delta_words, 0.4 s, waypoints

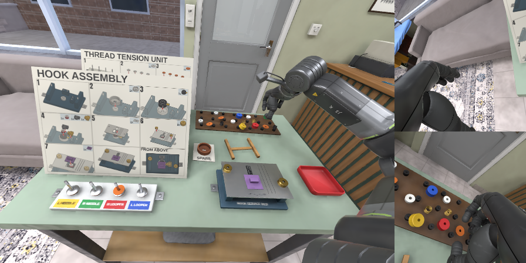R 298 310 500, 0 100 -1, 16 1 99, 21, tips 16 22 106, 17 72 108, 6 44 74, -10 40 66, -21 39 59. L -490 103 37, 0 100 0, 48 0 -88, 96, tips 15 12 123, 21 -106 124, 4 -106 125, -13 -107 122, -28 -104 102. Base. Head -29 32. Camera 416, 5 64 76, 100 -8 0

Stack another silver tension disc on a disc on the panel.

R right 59 down 70 away 42 cw 6 open 1i500500500m500500500r500500500l500500500 L right 0 tipaway 0 B500500500 E500500
